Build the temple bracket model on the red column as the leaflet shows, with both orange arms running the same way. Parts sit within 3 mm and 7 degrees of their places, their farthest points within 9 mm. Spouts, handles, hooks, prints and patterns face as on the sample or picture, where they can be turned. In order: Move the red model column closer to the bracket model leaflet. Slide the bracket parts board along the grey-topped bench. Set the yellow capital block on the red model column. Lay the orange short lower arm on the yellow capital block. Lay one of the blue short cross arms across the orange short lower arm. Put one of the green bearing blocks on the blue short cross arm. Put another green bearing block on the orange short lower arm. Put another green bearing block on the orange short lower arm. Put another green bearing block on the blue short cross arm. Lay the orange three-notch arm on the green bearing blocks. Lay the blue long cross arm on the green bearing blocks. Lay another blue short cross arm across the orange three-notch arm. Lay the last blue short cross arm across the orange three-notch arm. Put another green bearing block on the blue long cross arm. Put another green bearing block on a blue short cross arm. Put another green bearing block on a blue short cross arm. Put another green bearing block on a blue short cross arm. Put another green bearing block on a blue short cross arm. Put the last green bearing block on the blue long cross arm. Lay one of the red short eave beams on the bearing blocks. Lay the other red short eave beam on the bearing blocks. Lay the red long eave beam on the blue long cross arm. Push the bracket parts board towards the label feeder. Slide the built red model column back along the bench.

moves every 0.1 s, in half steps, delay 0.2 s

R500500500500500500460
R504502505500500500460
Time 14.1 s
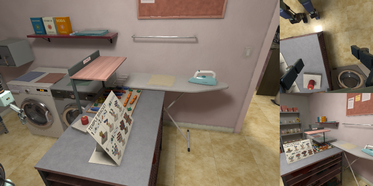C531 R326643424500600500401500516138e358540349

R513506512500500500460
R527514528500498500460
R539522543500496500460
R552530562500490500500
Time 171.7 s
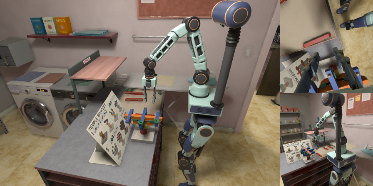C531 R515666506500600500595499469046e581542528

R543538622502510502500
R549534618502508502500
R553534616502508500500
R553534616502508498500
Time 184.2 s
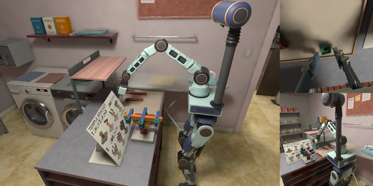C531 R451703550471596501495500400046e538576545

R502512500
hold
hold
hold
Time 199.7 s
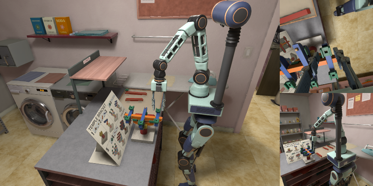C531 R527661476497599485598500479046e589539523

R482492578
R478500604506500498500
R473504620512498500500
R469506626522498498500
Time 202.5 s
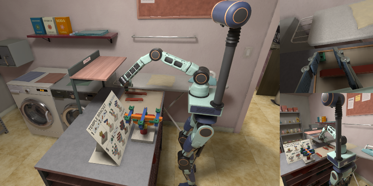C531 R469694620508558581600499491046e530597553

hold
R496500500
hold
hold
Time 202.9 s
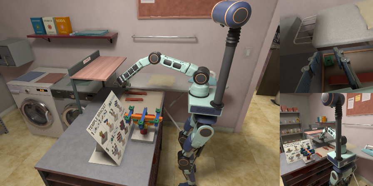C531 R464696626507558581600499492046e529603555

hold
R500508500
R500516500
R498526500
R498532498
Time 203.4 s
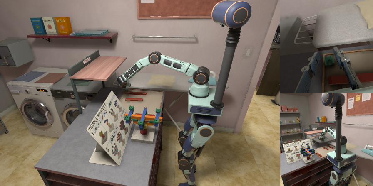C531 R464696626506558581600500493046e529603555

R500532498
R500526500
R500516502
R500508500500502500500
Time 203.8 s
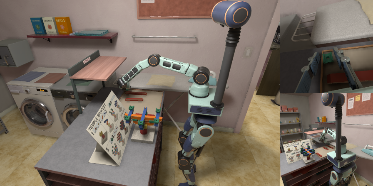C531 R464703625506558581600500493046e527607554

hold
R500502500500500500500
hold
hold
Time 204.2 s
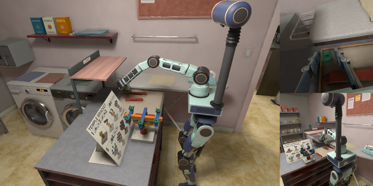C531 R464705625507558581600500492046e527610554

R502498500500500500476
hold
R500500500
hold
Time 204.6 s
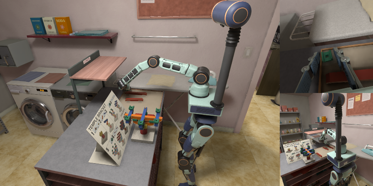C531 R464705625506558581600500492043e527609554

hold
hold
R500500500
R500490500
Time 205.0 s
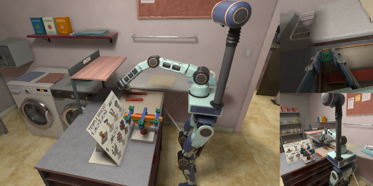C531 R464705625506558581600500492031e527609554

R500478498
R504464488
R510456470
R518450442
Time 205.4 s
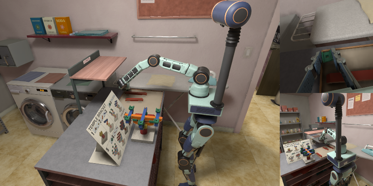C531 R464702625506558581600500492031e527607554

R524446416e514432470
R528448398500504500500e516434464
R533450390
R533452384500504498500
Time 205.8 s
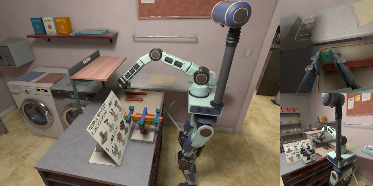C531 R468691611506558581600501493031e530594549

R535454382500506498500
R535458382
R535458382498506498500
R535460382500506498500e514470456
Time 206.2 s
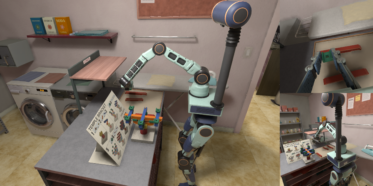C531 R475681586508558581599501490031e533581539

R535462378500506498500
R535464380500506498500
R535464378
R537466378500506498500
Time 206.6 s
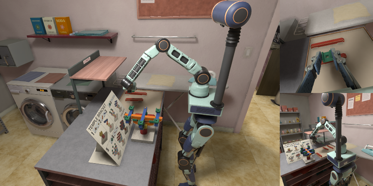C531 R483672561510558581599500487031e537573529

R537470378
R535472378500506498500
R535474376e502504452
R535480378498504500500
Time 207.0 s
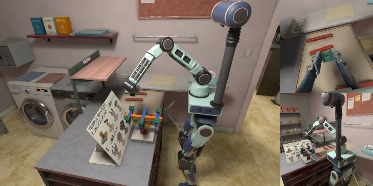C531 R490666538512558580599500485031e540569517

R537484380498506500500
R537486378500506498500
R535490382
R530496398500504500500
